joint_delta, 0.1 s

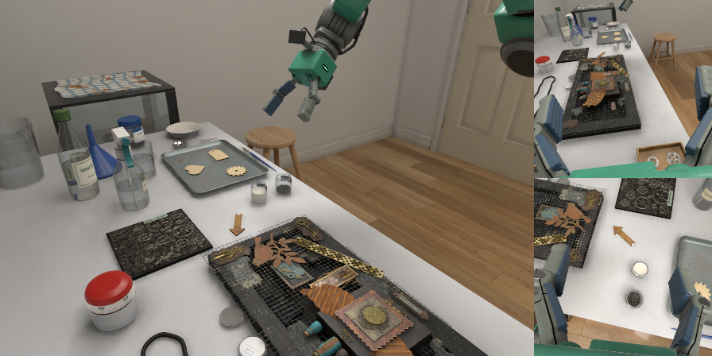R joints 139 1 -59 128 102 -71 53, 419 -533 197, 71 14 -69, 7 -99 -14, 95. L joints 120 31 31 101 50 -57 50, 487 80 219, -11 -99 -10, -99 9 14, 116. Torso joints 229. Camera 805 16 409, -47 -75 -47, -84 54 -2

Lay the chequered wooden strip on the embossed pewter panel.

R474432535488526576627489 L499500500500500500499500
